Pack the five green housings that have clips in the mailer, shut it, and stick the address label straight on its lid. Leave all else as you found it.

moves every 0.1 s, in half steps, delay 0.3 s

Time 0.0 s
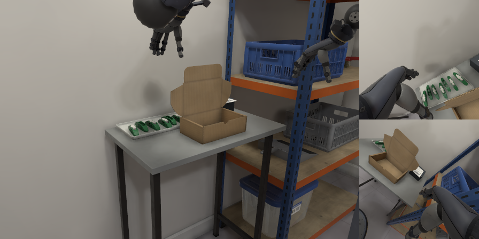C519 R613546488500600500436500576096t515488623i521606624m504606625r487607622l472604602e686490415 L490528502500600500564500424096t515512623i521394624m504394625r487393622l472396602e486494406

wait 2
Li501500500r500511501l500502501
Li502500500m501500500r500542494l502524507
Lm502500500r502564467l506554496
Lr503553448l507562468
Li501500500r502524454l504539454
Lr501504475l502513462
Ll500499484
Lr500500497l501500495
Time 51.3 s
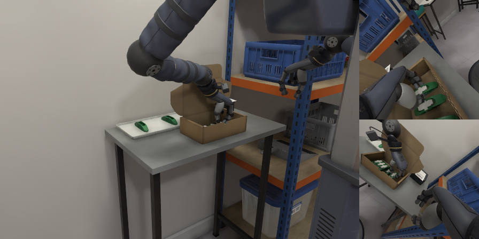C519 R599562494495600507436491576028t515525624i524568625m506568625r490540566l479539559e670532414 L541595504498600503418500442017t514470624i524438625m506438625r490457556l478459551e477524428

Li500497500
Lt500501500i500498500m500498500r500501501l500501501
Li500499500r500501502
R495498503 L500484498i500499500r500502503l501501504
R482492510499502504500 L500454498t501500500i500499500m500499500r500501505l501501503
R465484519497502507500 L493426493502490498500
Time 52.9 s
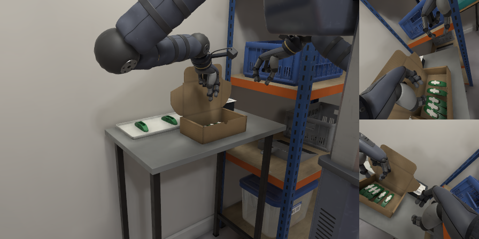C519 R575552506479598501442487580028t515525624i524568625m506568625r490540566l479539559e654544441 L526562489508599511471513405027t515474624i524432625m506433625r490459564l478460558e466517397

R442492555498502509500e470492575 L440468484505436483500
R450500557499502504500e480486575 L434472497503438483500
R458504553499502504500e482486561 L424478519503442485500
R468508545e480490541 L426486539504454489500
R476508533e480494524 L442498548503476493500
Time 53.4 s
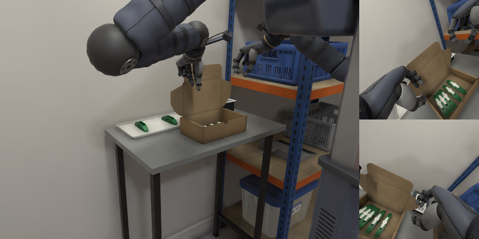C519 R557547519470595498446484583028t515525624i524568625m506568625r490540566l479539559e644544462 L511551482513596523531518407027t515474624i524432625m506433625r490459566l478461560e469515380

R486504521e486496513 L465504540500492498500
R494500509 L486502519
R500500502
hold
L502500500
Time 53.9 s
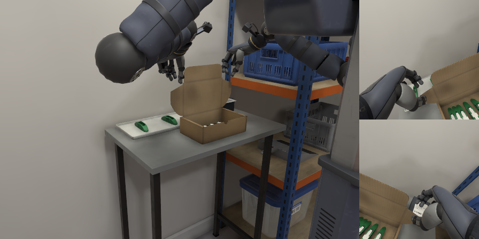C519 R548548529468595498447484583028t515525624i524568625m506568625r490540566l479539559e639542472 L495548491514595529561515422027t515474624i524432625m506433625r490459566l478461560e471519384

hold
hold
hold
L500500500
hold
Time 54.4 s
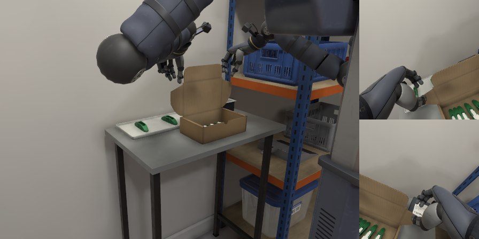C519 R548548529468595498447484584028t515525624i524568625m506568625r490540566l479539559e639542472 L495548492513595529561516422027t515474624i524432625m506433625r490459566l478461560e471520385

hold
hold
R496518499 L505518505
R493534497e512500498 L510536508
R491540496e514500499 L512542508
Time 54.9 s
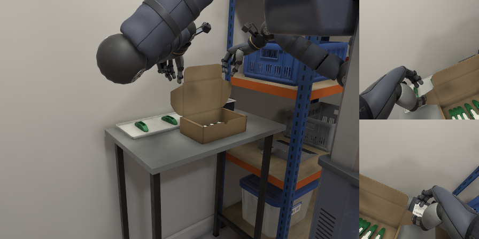C519 R548548529468595498447484584028t515525624i524568625m506568625r490540566l479539559e639542472 L495548492513595529561516422027t515474624i524432625m506433625r490459566l478461560e471520385

R493538497e515498501 L510536508
R493534495e510498498 L509534506
R493528495e503500495 L507528505
R495516497e499502494 L504516501
Re499502496
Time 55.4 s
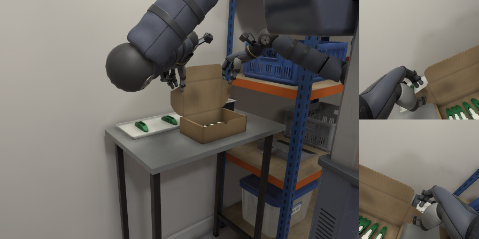C519 R547557529468595498447484584028t515525624i524568625m506568625r490540566l479539559e641542472 L497557494513595529561516422027t515474624i524432625m506433625r490459566l478461560e475524385

L500500500
hold
hold
hold
L500498498
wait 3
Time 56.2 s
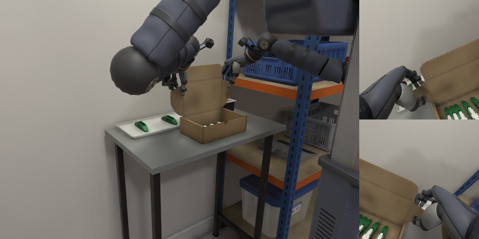C519 R546560528468595498447484584028t515525624i524568625m506568625r490540566l479539559e642542471 L498560494513595529561516422027t515474624i524432625m506433625r490459566l478461560e477525385

Rt500505500i500496500m500496500 Lt500497500i500504500m500505500
hold
Rt500505500i500496500m500496500 Lt500497500i500504500
Rt500504500i500496500m500496500 Lt500497500i500505500m500505500
Rt500504500i500496500m500496500 Lm500505500
Ri500496500m500496500 Lt500497500i500505500
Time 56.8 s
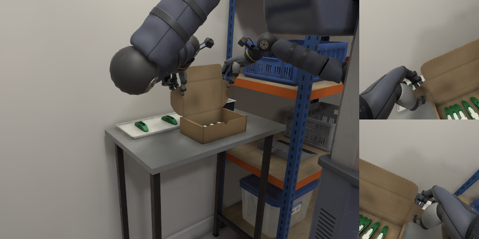C519 R546560528468595498447484584021t515529624i524565625m506565625r490540566l479539559e642542471 L498560494513595529561516422021t515472624i524435625m506437625r490459566l478461560e477525385

Rt500504500i500496500m500496500 Lt500497500i500505500m500505500
Rt500504500i500496500m500496500 Lt500497500i500505500m500505500
Rt500504500i500496500m500496500 Lt500497500i500505500m500505500
Rt500504500i500496500m500496500 Lt499497501i500505500m500505500
Rt500504500i500495500m500496500 Lt499497501i500505500m501500500
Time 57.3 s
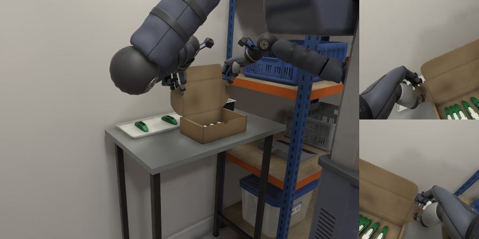C519 R546560528468595498447484584011t515533624i524560625m506560625r490540566l479539559e642542471 L498560494513595529561516422012t515469624i524441625m506442625r490459566l478461560e477525385

Rt499504500i500495500m500496500 Lt500496500
Rt499500500i500495500m500496500 Lt500494500m500498500
Rt500507497i499498498m500497498r500500499
Rt502515494i498495497m500495496r500500497l500500498 Lt501492497i498505498m499505498l501500499
Rt502522491i498493496m500493495l500500497 Lt502486494i497509496m499508496r500500497l501500497
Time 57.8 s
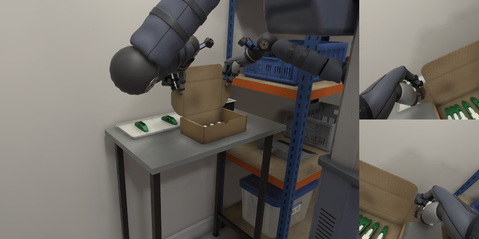C519 R546560528468595498447484583001t515538625i524554626m506554626r490540566l479539559e642542471 L498560494513595529561516422002t515464625i524448626m507446625r490459566l478461560e477525385

Rt502519492r500500497 Lt502481492i496512495m499510495
Rt502518493m499492496r500500497l501501497 Lt502481492r500500497
R502498500498504500500t502517493r500500497 L500498498500494498500r500500497l501499497
R504498497494514501500r500500497l501501498e490504492 L502498498499484494500
R503500495488526500500r500500497l500500498e491502498 L501500496498474490500r500500497
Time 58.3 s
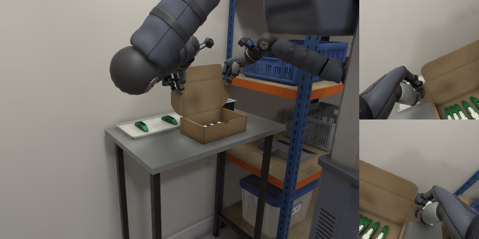C519 R546560528468595498447484583000t516541624i524553625m507554624r490540563l479539557e642542471 L498560494513595529561516422000t515462624i523449625m505448624r490459563l479461557e477525385

R503500495484534501500e491498508 L503500495495466487500r500500497l500500498e533528512
R503498495482542502500r500501497l500500498e491494516 L505500495494460483500
R503500495478548502500e489492525 L505500495494454479500i499510496r500499497l500500498
R503500493476552501500e482490530 L507500495491448477500
R502500489474556501500t504517493m499489495r499501499l500501499e474488534 L509500496489442476500
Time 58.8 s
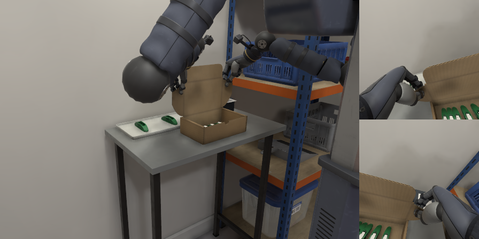C519 R546560527466594496466492594000t515540624i524552625m506554625r490540559l479540553e640542471 L498560493515594530577508437000t514462624i522450625m505448625r490460559l479460554e482530387

R500500488473560499500e467486537 L511500496489440476500i498506497m500510495r500499499l500499499
R497500486473560499500i499496498m499487494r500501499e454490526 L514500497489440478500
R495500485473560499500e439498500 L516500499489440478500t507481493i498504498m500513494r499499499
R493500483473560497500t507518493r500502499l500501499 L516500501489440476500
R491500484475554497500 L516500501489446478500t510482494m498515493r499499499l500499499
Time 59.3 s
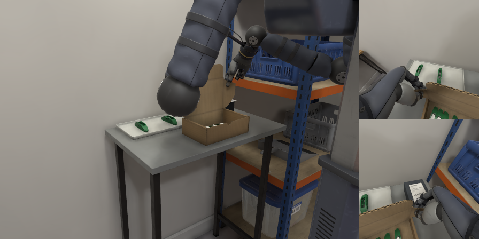C519 R547560525464593493516514598000t513540623i523550624m506556625r490541557l478541552e635539478 L500560492519593532597486483000t511461624i523453624m506445626r490458557l479460552e498540396

R491500485479544498500 L513498505491456484500e599514554
R491502487484538499500e458494496 L511498506493462487500e637508552
R496502489486536501500e475490509 L514502499493464487500e638498546
R502506481491536506500e497496507 L520506490500464492500t511481493e587496515
R506512470501534514500e515510485 L525510483512464498500e536500476
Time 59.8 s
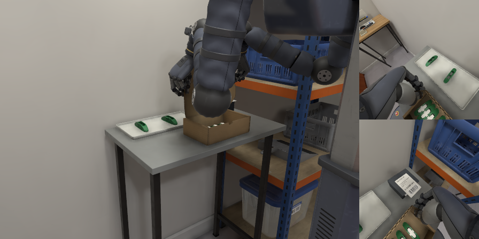C519 R547560522462592493560530574000t515540624i524553624m507555625r490543556l478542551e619539476 L503560492520592534590469531000t510461624i523452624m504445626r489457556l478458551e518546411

R516522458516522521500e550528453 L529520470526476509500e504508418
R524532448532510526500e584536432 L531532459536490519500e482506369
R528544447540500529500 L534542454542500526500t510479492m501511494e457494346
R525554452543496530500 L531552459545504530500e437480349
R518562460545494530500e609510421 L524562467545504532500e436470372
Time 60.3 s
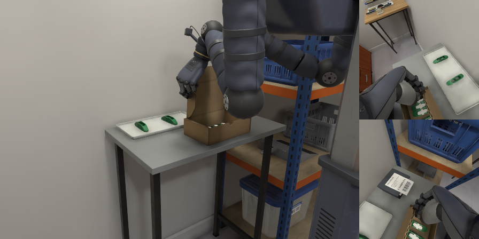C519 R549561517451587509574536557000t515539624i524552624m507554625r490543556l478542551e621540473 L508561487508587549578464551000t511463624i523452624m504447625r489457556l478458551e537546409

R514566467546494527500e593500424 L521566473545504532500e456466401
R514568471546496527500t506519492e576494440 L520566476545506532500
R515564474544494528500e552494445 L518560478543508530500e516476446
R511548482532492518500e525496450 L516544487531508522500e579478456
R504532489520494508500e508498470 L510522498517506513500e653470469
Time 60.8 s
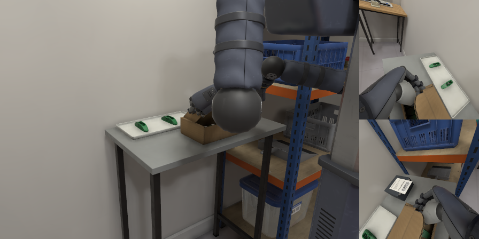C519 R555573507430560540564527572000t515539624i524552624m507555625r490543556l478542551e648545455 L514573478485559579589473537000t515463624i523450625m505447625r489457556l478458551e526541374

R501516494508496500500e502498489 L506510499501504506500e669460486
R498500498495496493500e500500498 L504496499489504498500e601472496
R495484505483498487500 L499480504482504489500e525492501
R492470510476498482500 L492468512474504485500e489508506
R488468511476496480500 L491466514472504483500t504479492i498509497e475516517
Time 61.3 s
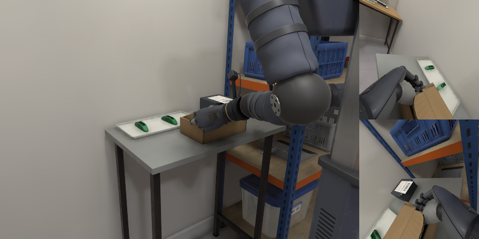C519 R557580505423542549559518579000t517540624i524553624m507554625r490543556l478542551e655544446 L516580476480542588593481530000t516463624i524449625m505447625r489457556l478458551e551534366

R488472513476494482500 L493468514474504485500e466522521
R492476512479496486500t502519492i498494498 L495474513479504488500e464522524
R492482510483496487500 L496480513484504491500e470520524
R491488506488496490500 L496486509488504492500e478514521
R495494503 Le488508511
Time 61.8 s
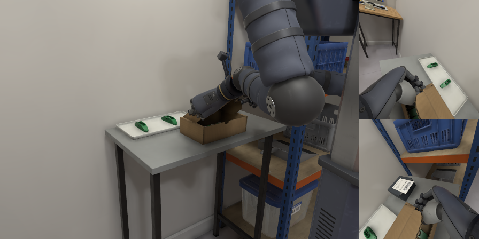C519 R556573507430561538561523576000t518539624i524553624m507554625r490543556l478542551e651545449 L514572478488562577591476533000t516463625i524449626m505448625r489457556l478458551e550535369

Lt502479492i497509496m500509496
hold
hold
R498500498t501511496i499496499m499493497 L503498504t501487496i498506498m500505497e490502500
Rt500502500i500499500m500499500 L501498504t500498500i500501500m500501500e480504502
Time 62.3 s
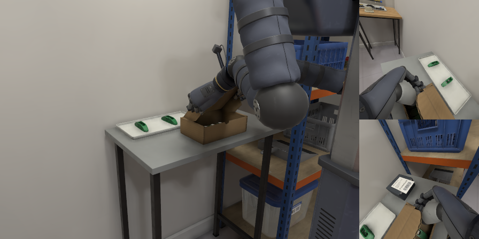C519 R555571508434567533561524575000t517540624i524554625m507554625r490543556l478542551e647546451 L514570479492568573591475533000t516463625i524449626m506448625r489457556l478458551e546539373

R496498501t500499500i500501500m500501500 L501498504t500501500i500499500m499499500e476504501
Rt500497500i500502500m500503500 L500498502t500503500i500498500m500498500e476504503
R496498501t500497500i500504500m500504500 L501496504t500504499i500497499m499497499e476504503
R500496498t500494500i500506500m500507500r500499501l500499501 L502494500t500506500i501493499m500494499r500501501l500501501e480502500
R516486478t499490500i500512500m500512500r500499502 L514486477t499513499i500483499m500484499r500501502e495490476
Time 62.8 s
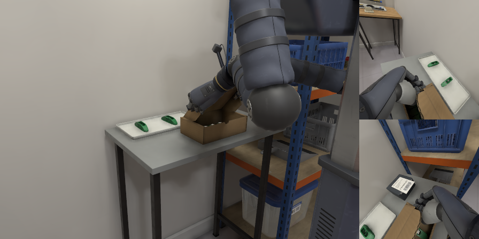C519 R555570508434567532561524575002t517538624i524555625m507555625r490543556l478542551e647545452 L514570479492568573591475533003t516464625i525447626m506446626r489457556l478458551e542539373

R535472452502500500500r500498506l501498505 L523476451498502502500t499520500i499475498m500477500r500502506l501502505e503478453
R551458429507496496500t498494500i500506500m500505500r500499504l501499504 L504468438491516516500t499525500i499474500m500474501r500501504l501501504
R555448420516490491500r500499507l501499506 L472468442484530532500t500520500i499480500m500480500r501502505l501502504
R536448438529482482500e554484483 L449476461481540538500t500511500m500489500r501502503l501501505
R513454465542474475500r500499504l500499504e539488511 L441486481477546539500r500501503
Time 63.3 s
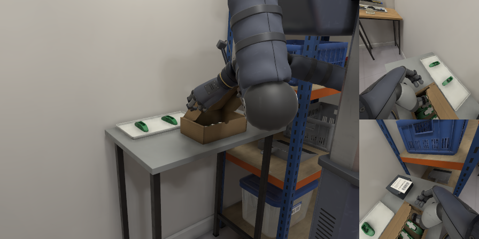C519 R559566502433567533561524576025t516528624i524567625m507568625r490541560l478540554e651545449 L517566473493569572592476531039t515480624i525426625m506426625r490459559l478460554e539538368

R499462484549470472500l500500502e530490527 L447492500477550535500r500500502
R494466491549468472500l500500501 L458496515476550531500
R492468491549468472500 L470496522475552527500r500499502e387474519
R488470490549468470500 L475498526475554526500e385472529
R478472490547468468500 L476500531474554524500e389468537
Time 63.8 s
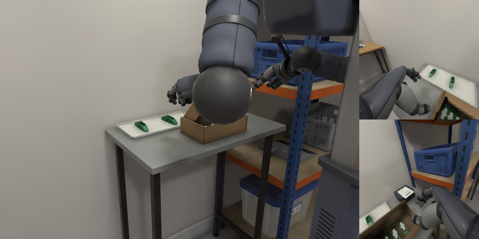C519 R566553490439567542544485589026t515527624i524568625m507568625r490540566l479539559e663542447 L504561466495580559599512492070t515496625i524411625m506411625r490461564l479461559e516530356

R469476490544470467500 L477504537474554524500e395464546
R455482489543472463500 L482504540476556521500
R440486486541472459500 L486506542477558519500
R429488484538474458500 L491508547481560516500
R427492484534476458500e444512528 L494510552484562513500
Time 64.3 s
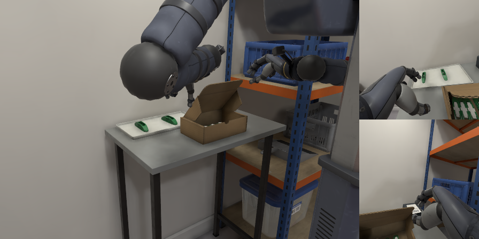C519 R561546487444563554507439579026t515527624i524568625m507568625r490540566l479539559e666540456 L498562473500592539577524442070t515496625i524411625m506411625r490460566l479461560e486522364

R438496486528480466500e452508526 L499512557487564507500
R455498491520486476500 L502516563490564502500
R479498496512492487500 L507516566492564502500
L511516565494564501500
R502500500 L514518560496562499500
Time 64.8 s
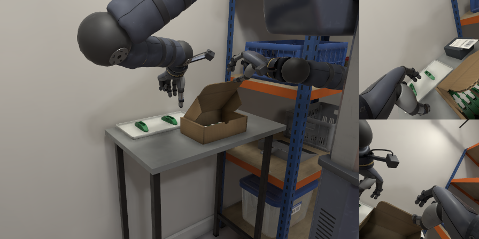C519 R544543483453562563468422553026t515527624i524568625m507568625r490540566l479539559e653542462 L496565486506597521530519406070t515496625i524411625m506411625r490460566l479461560e465510380

L517522556498560498500
L524524548502556500500
L529528541506552501500
L535532534509550502500
L541534531513550504500
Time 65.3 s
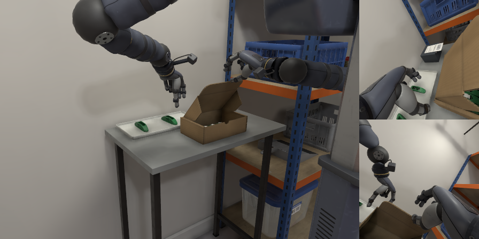C519 R542543483454561564464421550026t515527624i524568625m507568625r490540566l479539559e651543463 L499571502514598511474514405070t515496625i524411625m506411625r490460566l479461560e456502402

L548538527515552501500
L545536522515546501500
L536528515513536502500
L520516508508522500500
hold
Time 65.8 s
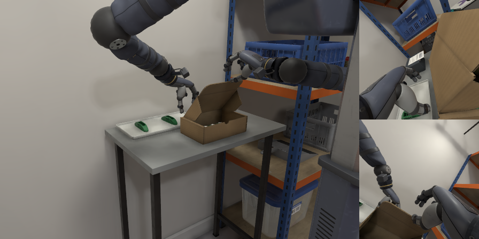C519 R542543483454561564464421550026t515527624i524568625m507568625r490540566l479539559e651543463 L509580511518598513434521428070t515496625i524411625m506411625r490460566l479461560e459506419

hold
hold
R495522507502500502500 L501520494
R489542515507500503500 L504540489
R486542519505500503500 L509538486
